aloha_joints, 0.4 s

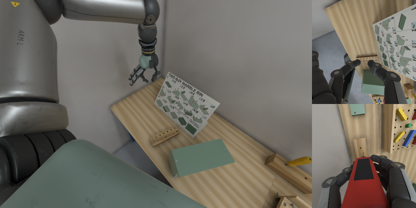R joints 115 58 -138 57 -76 27 -68, 522 -625 269, -3 3 -100, -90 44 4, 35, tips 0 -26 144, 23 24 146, 0 27 146, -23 23 146. L joints 127 38 -127 94 -76 28 -87, 563 278 378, -1 0 -100, 67 -74 -1, 16, tips 0 18 145, 23 -102 129, 0 -16 147, -23 -102 129. Torso joints 853. Base. Camera 126 30 774, 57 28 -77, 43 -90 0
[2.225, 0.656, -2.221, 1.644, -1.321, 0.489, -1.522, 0.13, 0.000, 0.018, 0.145, 0.023, -0.102, 0.129, 0.000, -0.016, 0.147, -0.023, -0.102, 0.129, 2.004, 1.015, -2.414, 0.986, -1.324, 0.471, -1.195, 0.28, 0.000, -0.026, 0.144, 0.023, 0.024, 0.146, 0.000, 0.027, 0.146, -0.023, 0.023, 0.146, 0.853, 0.000, 0.000, 0.000]

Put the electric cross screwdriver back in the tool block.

[2.226, 0.660, -2.222, 1.648, -1.321, 0.488, -1.522, 0.13, 0.000, 0.018, 0.146, 0.023, -0.102, 0.129, 0.000, -0.016, 0.147, -0.023, -0.102, 0.129, 1.878, 1.002, -2.377, 0.899, -1.255, 0.484, -1.220, 0.16, 0.000, 0.010, 0.126, 0.023, 0.002, 0.138, 0.000, 0.004, 0.139, -0.023, 0.003, 0.139, 0.853, 0.000, 0.000, 0.000]
